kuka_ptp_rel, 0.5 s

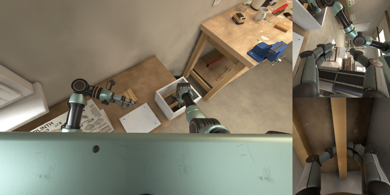R joints 18 -2 48 -4 -67 150, 473 -227 19, -2 -3 -100, -85 -52 3, 17, tips 0 -17 145, 12 17 145, -12 17 146. L joints -7 13 107 89 -100 86, 337 72 353, -19 -94 -26, -25 -21 94, 42, tips 0 30 145, 12 -29 146, -12 -29 147. Torso joints 914. Base. Camera 114 1 893, 42 0 -91, 1 -100 0

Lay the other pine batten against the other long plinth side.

R: PTP_REL {A1 -0.01, A2 0.00, A3 -0.10, A4 0.00, A5 0.11, A6 0.01}
R: GRIP(27.5)
R: SET_thumb({thumb_x 0.0, thumb_y -39.4, thumb_z 17.6})
R: SET_index({index_x 0.0, index_y 35.2, index_z 14.7})
R: SET_middle({middle_x 0.0, middle_y 35.2, middle_z 14.8})
L: GRIP(41.8)
